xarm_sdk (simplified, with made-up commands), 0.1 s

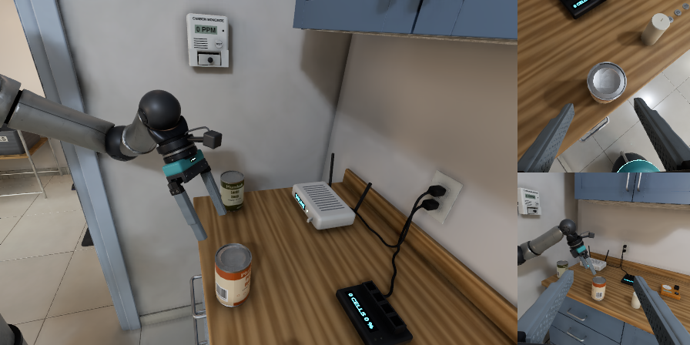R 388 -95 365, 33 94 -7, 94 -33 0, 80. L 477 332 176, 46 1 -89, 20 -98 9, 80. Camera 735 12 516, -39 78 -48, 87 48 7
right.set_servo_cartesian([387.5, -95.2, 364.8, -177.6, -86.0, 68.2])
right.set_gripper_position(850)
left.set_servo_cartesian([477.0, 331.5, 175.6, 174.1, -26.8, 14.3])
left.set_gripper_position(850)

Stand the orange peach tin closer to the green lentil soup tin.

right.set_servo_cartesian([387.4, -95.3, 365.0, -177.9, -86.0, 68.6])
left.set_servo_cartesian([484.7, 322.7, 156.8, 177.8, -24.5, 12.2])
